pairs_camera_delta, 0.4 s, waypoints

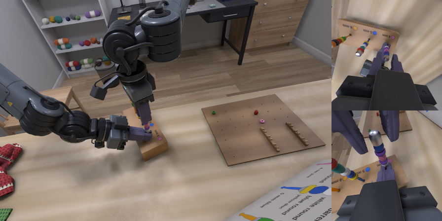R -60 80 554, 88 18 44, 22 67 -71, 3. L -63 11 487, 10 70 70, 49 58 -65, 27. Base. Camera 512, -10 -70 -70

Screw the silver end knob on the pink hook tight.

R: position x=+0 y=+0 z=+0 rotation rx=+0.0 ry=+0.0 rz=-0.1 grip=+37 | L: position x=+0 y=+0 z=+0 rotation rx=+0.1 ry=+0.0 rz=-0.1 grip=+14 | base forward=+0 left=+0 turn_left=+0.0
